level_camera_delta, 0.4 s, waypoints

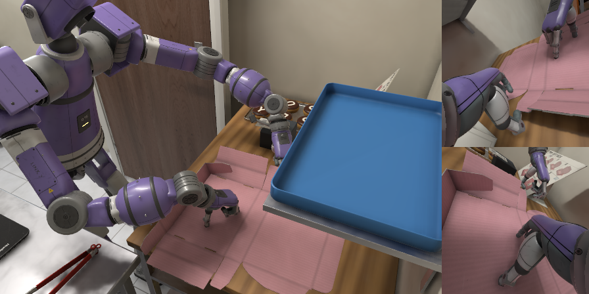R -25 804 680, 2 100 1, 87 -2 50, 65, tips 17 -11 122, 15 96 126, 6 44 74, -10 40 66. L 164 766 831, 3 99 -10, -16 10 98, 28, tips 16 -18 106, 16 -78 107, 6 -44 75, -10 -40 66. Base. Camera 818, -3 62 79, 100 4 0

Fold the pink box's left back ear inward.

R497511500499500503496t501502501i502497500m500500500r500500500 L482478464500500501499t505500499i500500500m500500499r500500500 B500500500
